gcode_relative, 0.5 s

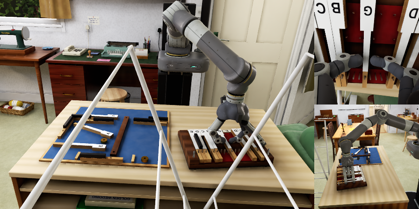R 721 183 43, 0 0 -100, -14 99 0, 14, tips 0 -20 158, 30 125 157, 0 17 160, -30 125 156. Base. Camera 1553 -66 570, -91 -3 -42, -4 100 3

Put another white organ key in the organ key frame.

G91 G1 X2.7 Y-26.3 Z36.5 A0.0 B0.0 C-5.2 S13.5
